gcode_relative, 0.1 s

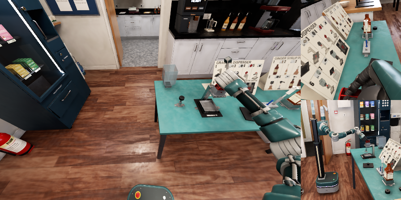R 686 -423 242, 69 0 -72, -1 -100 -1, 0, tips 15 42 124, 17 54 125, 6 45 63, -10 42 56, -22 42 51. Base. Camera 134 1 644, 69 5 -73, 7 -100 0

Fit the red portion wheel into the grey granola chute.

G91 G1 X0.0 Y0.0 Z-2.6
